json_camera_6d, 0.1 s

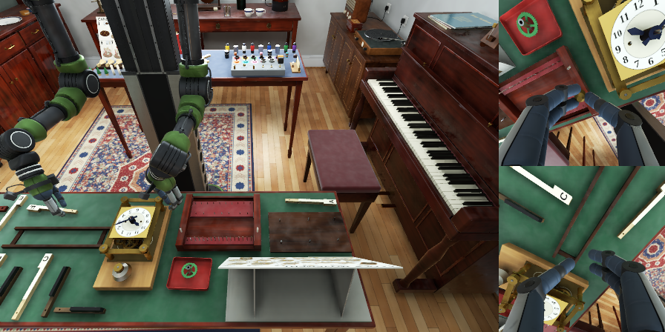R -610 138 848, 1 71 71, -59 -57 57, 20, tips 0 -19 146, 12 18 147, -12 18 147. L -258 119 862, 4 72 69, -85 -34 41, 5, tips 0 12 144, 12 -10 147, -12 -11 146. Base. Camera 1655, -1 -71 -71
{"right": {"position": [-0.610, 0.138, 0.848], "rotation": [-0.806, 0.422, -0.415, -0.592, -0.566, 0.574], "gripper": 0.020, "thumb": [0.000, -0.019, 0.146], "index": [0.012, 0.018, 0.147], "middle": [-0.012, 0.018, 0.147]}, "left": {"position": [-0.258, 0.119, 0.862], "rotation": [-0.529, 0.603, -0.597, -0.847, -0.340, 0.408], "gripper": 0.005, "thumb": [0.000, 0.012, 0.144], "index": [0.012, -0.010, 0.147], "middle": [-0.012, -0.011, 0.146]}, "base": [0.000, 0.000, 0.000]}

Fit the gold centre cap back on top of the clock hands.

{"right": {"position": [-0.610, 0.138, 0.848], "rotation": [-0.806, 0.421, -0.416, -0.592, -0.567, 0.573], "gripper": 0.020, "thumb": [0.000, -0.019, 0.146], "index": [0.012, 0.018, 0.147], "middle": [-0.012, 0.018, 0.147]}, "left": {"position": [-0.323, 0.132, 0.849], "rotation": [-0.700, 0.506, -0.504, -0.713, -0.463, 0.526], "gripper": 0.000, "thumb": [0.000, 0.005, 0.142], "index": [0.012, -0.004, 0.144], "middle": [-0.012, -0.005, 0.144]}, "base": [0.000, 0.000, 0.000]}
